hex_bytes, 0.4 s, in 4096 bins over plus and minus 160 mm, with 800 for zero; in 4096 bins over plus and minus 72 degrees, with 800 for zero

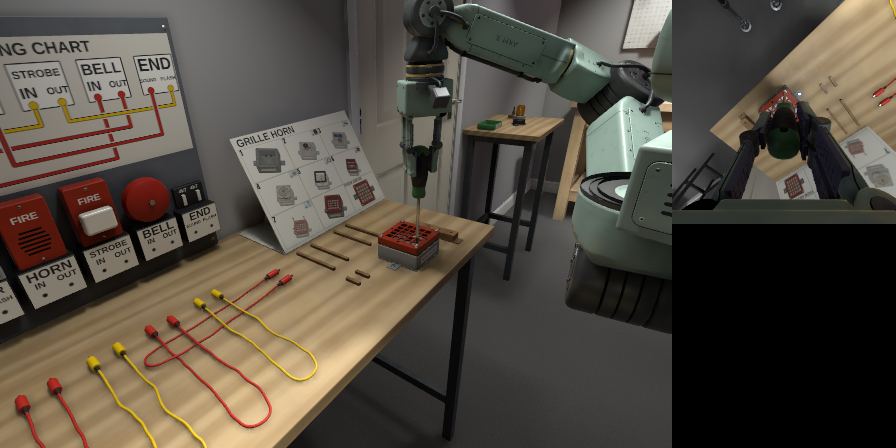R 148 210 676, 0 100 0, -99 0 -13, 31. Base. Camera 449, -3 44 90, 100 6 0

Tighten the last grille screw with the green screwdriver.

7FD81584A8027FFA14D15800800800
